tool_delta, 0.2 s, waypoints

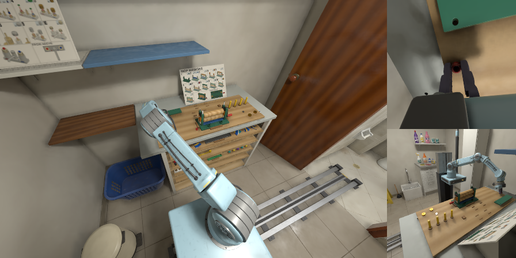R -286 661 704, -11 94 31, 93 -1 36, 16. Base. Camera 1543, 0 72 70, 100 0 0

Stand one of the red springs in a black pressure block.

R506502481500500500484 B500500500
